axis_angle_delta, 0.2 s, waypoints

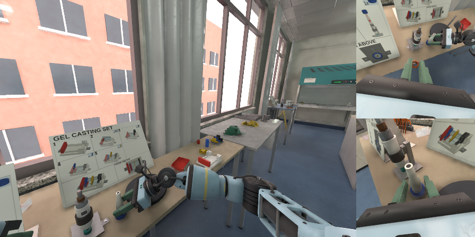R 623 -161 903, 45 76 -46, 87 -50 1, 42. L 477 29 1097, 57 -33 -75, -51 -86 -1, 18. Base. Camera 194 -63 1330, 72 -66 -23, -68 -74 0

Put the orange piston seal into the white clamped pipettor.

right position: 0.0 0.0 0.0; rotation: 0.05 1.00 -0.07 0.1
left gripper: 0.0
base: 0.0 0.0 0.0
